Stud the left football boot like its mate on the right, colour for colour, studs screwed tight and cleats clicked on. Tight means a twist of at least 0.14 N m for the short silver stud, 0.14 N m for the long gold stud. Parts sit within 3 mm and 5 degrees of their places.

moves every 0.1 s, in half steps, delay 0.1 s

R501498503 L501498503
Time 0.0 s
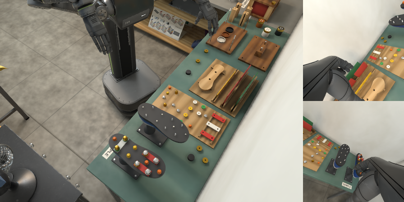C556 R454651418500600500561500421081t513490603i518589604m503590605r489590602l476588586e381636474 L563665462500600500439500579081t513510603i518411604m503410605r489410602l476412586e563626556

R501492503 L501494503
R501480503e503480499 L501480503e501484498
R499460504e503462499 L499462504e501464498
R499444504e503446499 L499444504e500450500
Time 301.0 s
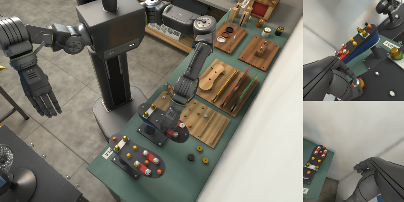C556 R429635339500600500553500415081t513490603i518589604m503590605r489590602l476588586e362620402 L518705353502600501546498589009t513476604i513446606m505462553r492466547l482465543e558648440

L500496503497366503500m500501504r500501503e441444472
L501496502497360500500i500498500m500500505r500501506l500502504
L503496500496356498500m500500505l500501503
L503496500497354497500t500498500m500500506r500499505l501501505e402498436
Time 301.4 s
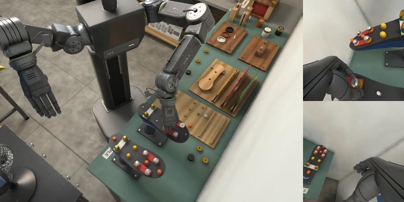C556 R429635339500600500553500415081t513490603i518589604m503590605r489590602l476588586e362620402 L518705353500600502473498596014t513479604i513442605m505463556r492467550l482466545e549636437

L501496502497354497500t499495500i500506500
L498498504500354497500t500495500i501510500e367506435
L495498507500386497500t500499500i500505500m500500501e377498453
Lt501494499i500501499m500500499r500500499e415496473
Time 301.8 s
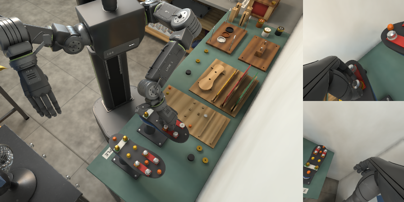C556 R429635339500600500553500415081t513490603i518589604m503590605r489590602l476588586e362620402 L519705353499600500411499545010t511478605i513447605m505463562r492466555l482467550e533636427

L497496505500502500500t502489497i501505497m500500497r500500497l500500498e494498500
L501498504500568500500t502486496i502510496e572504525
L501498504501612502500t502489496m500500497l500500498
L501496504498634501500t501487496i502512496m500500497r499500498l500500498e622510556
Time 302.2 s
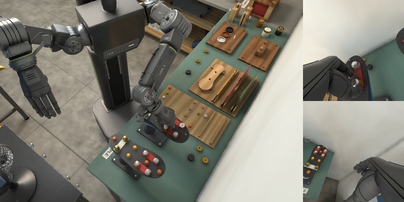C556 R429635339500600500553500415081t513490603i518589604m503590605r489590602l476588586e362620402 L518705353500600501406500533006t513474604i513448604m505463560r492466553l482467548e528635426

L500496503498644501500t500486496r499500498
L498496501498646501500m500500497r500500498l500500498
L498496504498646501500t499487496r500500498e592538555
L500496503498642501500m500500498r500500498l501499498
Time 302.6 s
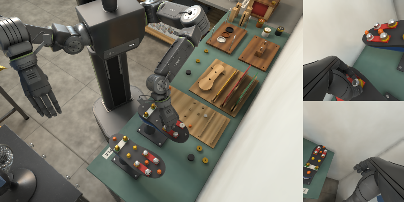C556 R429635339500600500553500415081t513490603i518589604m503590605r489590602l476588586e362620402 L518705353500600501456499590005t514473604i514448605m505463557r492466551l482467546e547637435

L500496503497640503500m500500498r500499498
L501496502497638503500
L501496502495640504500m500499498r500499498l500500499
L501496502495642504500e482598460
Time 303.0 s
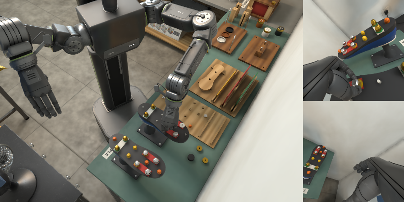C556 R429635339500600500553500415081t513490603i518589604m503590605r489590602l476588586e362620402 L518705353501600502534497594005t512473604i514448605m505463554r492465549l483466544e558647441

L500496503497622505500
L498496504497578505500
L500496503497512503500t500494498i501507498e495504494
L500496503499444498500t500499500i500499500e522462526
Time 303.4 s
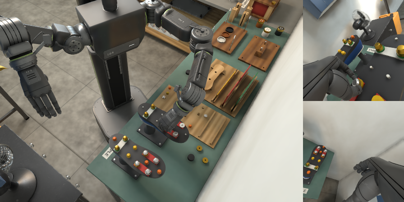C556 R429635339500600500553500415081t513490603i518589604m503590605r489590602l476588586e362620402 L518705353500600501586499551006t513473604i514448605m505462553r492465547l482466543e555661435

L501498504500396497500t500501500i500498500
L500498506500376500500i500498500
L498498504497370503500t500501500i500498500e480380517
L498498504497370503500t500501500
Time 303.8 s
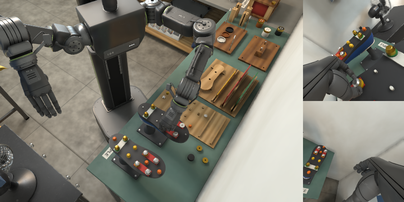C556 R429635339500600500553500415081t513490603i518589604m503590605r489590602l476588586e362620402 L518705353502600501556498583009t513475604i514445605m505462553r492465547l482466543e558651440

L501498504497368503500t501501500i500499500e439410481
L503496503497364500500t501502500m500501502r500500501l500500501e443462468
L503496500496358498500t500503500i499499500m500501505r500501503l500500503
L503496500496354498500r500501503e415496441
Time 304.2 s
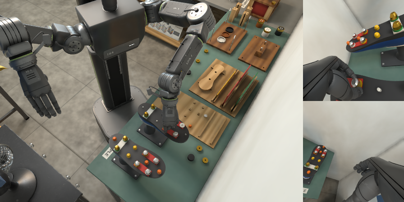C556 R429635339500600500553500415081t513490603i518589604m503590605r489590602l476588586e362620402 L518705354500600502485498599011t513477604i514444605m505462553r492465548l482466544e551636438

L501496502496352498500t499496500i499501500m500500508r500501507l500501506
L500498503499352498500t500495500i500507500m500500506e384512434
L497498505500364497500t500495500e364502441
L497496505500404497500t501500500i500504500e388496459
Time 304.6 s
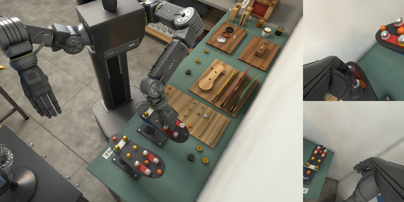C556 R429635339500600500553500415081t513490603i518589604m503590605r489590602l476588586e362620402 L519705353499600500417499555010t511477605i513445605m506463561r492466554l482467550e536636429

Lt502498499i500499500
Lt502492498i501505498m500500499r500500499l500500499
Lt502487496i502511496m500500497r500500497l501500498
Lt501491498i501507498
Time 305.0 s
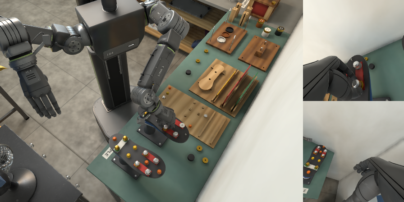C556 R429635339500600500553500415081t513490603i518589604m503590605r489590602l476588586e362620402 L518705353500600500402500517007t512476604i513448605m505463562r492466555l482467550e523635424

L498498504t500493499i500505499m500500497r500500497l501500498
Lm500500497l500500498
Lr500500498l500500498
L498498504i501506498m500500497r500500498l500500498
